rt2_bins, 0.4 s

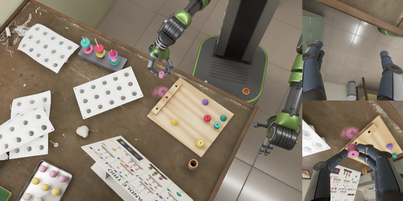R 475 -337 136, 33 15 -93, -40 91 1, 18, tips 0 -18 145, 12 17 146, -12 18 147. L 627 163 94, 0 0 -100, -100 0 0, 126, tips 0 75 145, 12 -74 147, -12 -74 147. Camera 1074 -136 1357, -35 -16 -92, -28 96 -6

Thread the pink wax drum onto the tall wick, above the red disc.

0 112 53 149 129 128 118 248 128 128 128 128 128 128 128 128 128 128 128 128 128 128 128 0 128 128 128 128 128 128 128 128 128
